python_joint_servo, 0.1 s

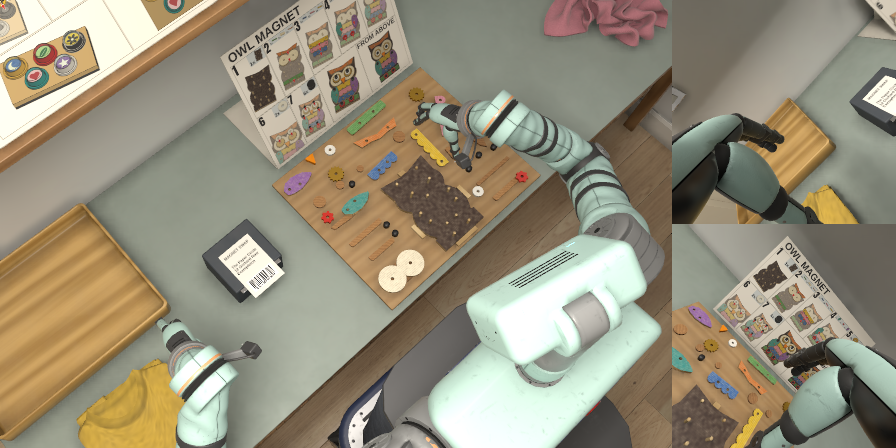R joints 32 44 -4 135 100 -146 100, 418 -253 255, 0 0 -100, 100 0 0, 81, tips 13 -10 103, 18 89 104, 3 90 105. L joints 24 57 13 133 108 -135 85, 401 334 291, 0 0 -100, -100 0 0, 81, tips 13 10 103, 18 -89 104, 3 -90 105. Torso joints 291. Base. Camera 76 344 1431, 27 -27 -93, -67 -74 2
right.servo_j([0.550, 0.765, -0.068, 2.358, 1.745, -2.550, 1.738])
right.gripper.move(0.081)
right.move_thumb(0.013, -0.010, 0.103)
right.move_index(0.018, 0.089, 0.104)
right.move_middle(0.003, 0.090, 0.105)
left.servo_j([0.411, 0.987, 0.224, 2.320, 1.886, -2.364, 1.492])
left.gripper.move(0.081)
left.move_thumb(0.013, 0.010, 0.103)
left.move_index(0.018, -0.089, 0.104)
left.move_middle(0.003, -0.090, 0.105)
torso.move(0.291)
base.move(0.000, 0.000, 0.000)

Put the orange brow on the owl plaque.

right.gripper.move(0.076)
right.move_index(0.015, 0.089, 0.104)
right.move_middle(0.003, 0.062, 0.100)
